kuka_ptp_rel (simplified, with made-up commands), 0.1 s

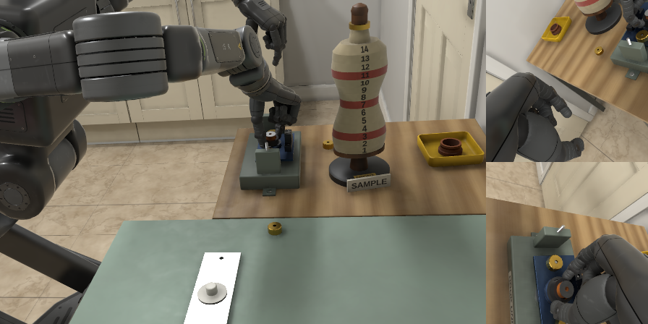R joints 112 30 -111 110 79 -42 33, 465 -3 65, -6 -2 -100, 58 81 -5, 17, tips 14 24 125, 15 67 125, 6 45 63, -10 43 55, -22 42 51. L joints 116 74 -101 126 82 -58 25, 447 245 139, 0 0 -100, -86 50 0, 17, tips 15 -24 125, 15 -69 125, 6 -43 74, -10 -40 66, -21 -39 60. Torso joints 185. Base. Camera 559 -919 518, -15 86 -48, 99 11 -10

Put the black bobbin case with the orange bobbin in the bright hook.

R: PTP_REL {A1 0.88, A2 0.00, A3 0.00, A4 0.04, A5 1.09, A6 -0.13, A7 -0.36}
R: GRIP(21.3)
R: SET_thumb({thumb_x 0.5, thumb_y -2.3, thumb_z -0.5})
R: SET_index({index_x 0.0, index_y 2.4, index_z 0.0})
R: SET_middle({middle_x 0.0, middle_y 0.0, middle_z 1.3})
R: SET_ring({ring_x 0.1, ring_y -1.1, ring_z 2.1})
R: SET_little({little_x -0.3, little_y -0.1, little_z 1.1})
L: GRIP(16.5)
